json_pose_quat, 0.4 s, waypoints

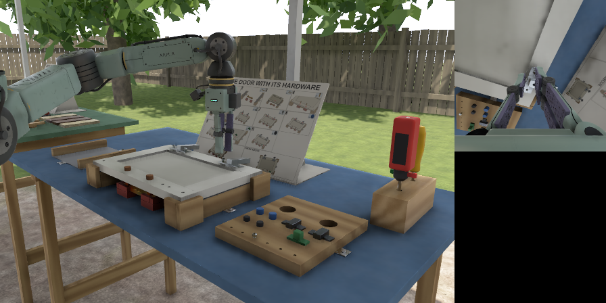R 756 -78 118, 0 0 -100, 93 36 0, 18. Base. Camera 77 -779 360, 68 68 -26, 71 -71 0
{"arm": {"position": [0.756, -0.078, 0.118], "rotation": [0.000, -0.567, -0.823, 0.000], "gripper": 0.018}, "base": [0.000, 0.000, 0.000]}

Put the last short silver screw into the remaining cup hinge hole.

{"arm": {"position": [0.670, -0.207, 0.100], "rotation": [0.000, -0.699, -0.715, 0.000], "gripper": 0.021}}
